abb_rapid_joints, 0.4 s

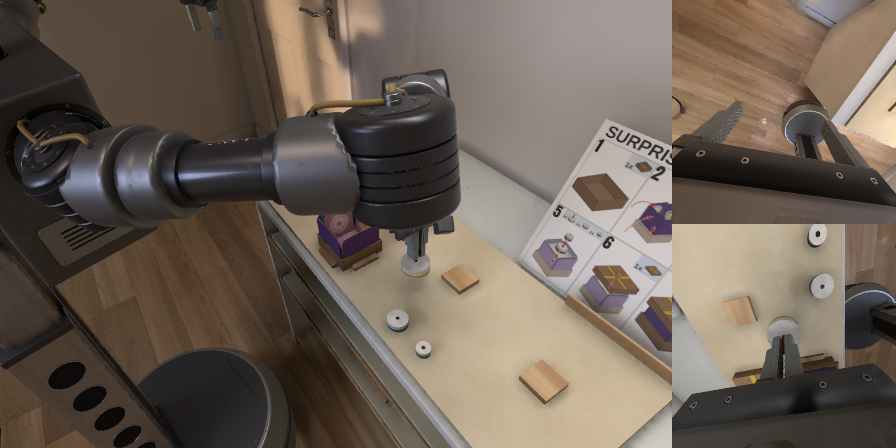R joints 112 61 -124 110 -73 5 -123, 456 -446 115, 1 0 -100, -98 18 0, 5. L joints 131 35 -135 85 -75 34 131, 564 386 297, 0 0 -100, 0 -100 0, 110. Torso joints 738. Camera 27 -799 693, 44 59 -67, 74 -66 -10
T_ROB_R: MoveAbsJ [112.1,60.6,-123.8,109.6,-72.8,5.2,-122.7], vmax, fine, tool0;
T_ROB_R: g_MoveTo 4.5;
T_ROB_L: MoveAbsJ [131.4,34.6,-134.9,84.7,-75.1,34.5,131.3], vmax, fine, tool0;
T_ROB_L: g_MoveTo 110.0;
Set_torso [737.5];

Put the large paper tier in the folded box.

T_ROB_R: MoveAbsJ [116.7,52.0,-121.4,119.3,-73.5,9.3,-105.2], vmax, fine, tool0;
T_ROB_R: g_MoveTo 0.0;
T_ROB_L: MoveAbsJ [131.5,34.6,-134.9,84.7,-75.1,34.6,131.2], vmax, fine, tool0;
